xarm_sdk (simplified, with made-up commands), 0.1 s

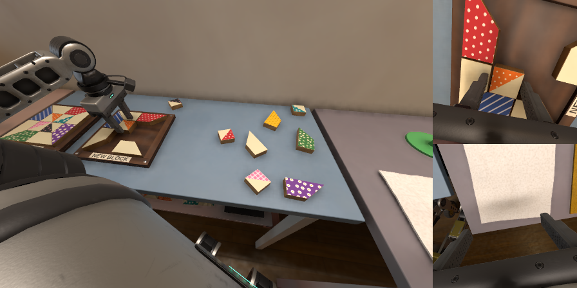R 390 -380 223, 0 0 -100, 44 -90 0, 110. L 263 505 37, 9 4 -100, -91 -40 -10, 53. Base. Head 32 48. Camera 107 42 350, 57 35 -74, 53 -85 0
right.set_servo_cartesian([390.2, -380.0, 223.1, -179.9, 0.2, 26.0])
right.set_gripper_position(850)
left.set_servo_cartesian([263.2, 504.9, 36.8, -174.4, -0.2, -66.0])
left.set_gripper_position(411)
base.move(0.0, 0.0, 0.0)
head.move(32.0, 48.1)

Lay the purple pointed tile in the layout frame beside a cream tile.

left.set_servo_cartesian([266.2, 505.7, 36.8, -174.4, -0.1, -66.0])
left.set_gripper_position(466)
